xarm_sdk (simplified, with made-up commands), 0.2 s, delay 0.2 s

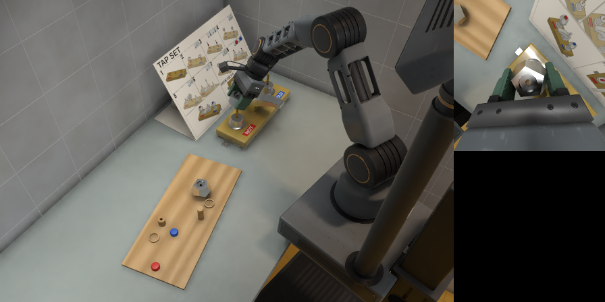R 552 -38 993, 20 45 -87, 91 -42 0, 54. Base. Camera -149 724 1938, 46 -47 -76, -71 -70 0
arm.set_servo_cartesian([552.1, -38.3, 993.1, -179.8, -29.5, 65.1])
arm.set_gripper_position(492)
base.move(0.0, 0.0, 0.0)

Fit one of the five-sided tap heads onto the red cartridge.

arm.set_servo_cartesian([552.0, -37.9, 983.1, -180.3, -29.3, 64.9])
arm.set_gripper_position(403)
